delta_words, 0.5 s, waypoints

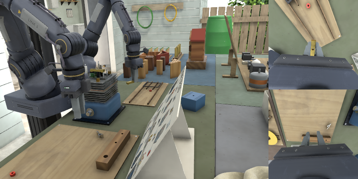R -197 309 656, 0 100 0, 18 0 98, 25. L -15 354 1139, 1 100 0, 54 0 -84, 15. Base. Camera 462, -2 34 94, 100 5 0

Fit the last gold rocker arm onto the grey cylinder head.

R right 0 L left 82 up 121 near 100 cw 32 close 15 B500500500
